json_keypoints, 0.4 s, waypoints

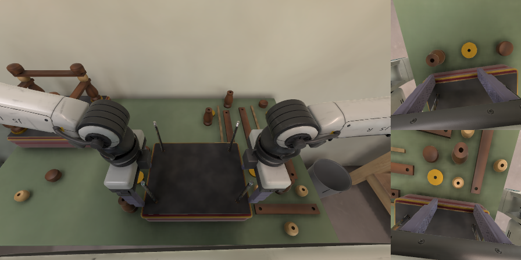R 307 -161 84, 0 -2 -100, -100 2 0, 85. L 314 142 83, -1 2 -100, 100 -2 -1, 100. Base. Camera 145 -2 539, 62 -2 -79, -3 -100 0
{"right": {"points": [307.4, -159.4, 203.6, 360.0, -162.4, 83.6, 254.8, -160.2, 83.6]}, "left": {"points": [314.4, 139.6, 203.2, 373.6, 140.9, 82.8, 253.6, 143.4, 83.6]}, "base": [0.0, 0.0, 0.000]}

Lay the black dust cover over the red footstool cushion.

{"right": {"points": [307.8, -167.0, 208.0, 360.5, -168.4, 88.0, 255.3, -165.8, 87.9]}, "left": {"points": [314.4, 148.3, 207.8, 374.4, 146.2, 87.8, 254.5, 149.4, 87.8]}, "base": [0.2, 0.0, -0.001]}
